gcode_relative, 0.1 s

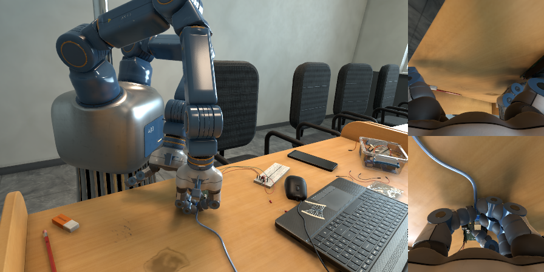R 449 -365 19, -2 5 -100, -99 -10 1, 1, tips 0 -10 107, 16 10 108, -14 16 111. L 346 -328 16, -4 -48 -88, 98 14 -12, 115, tips 0 92 99, 15 -91 103, -15 -91 103. Camera 556 -853 386, -19 92 -35, 97 22 6

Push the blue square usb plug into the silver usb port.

T1 G91 G1 X0.0 Y0.0 Z0.0 A0.0 B0.0 C0.0 S0.2
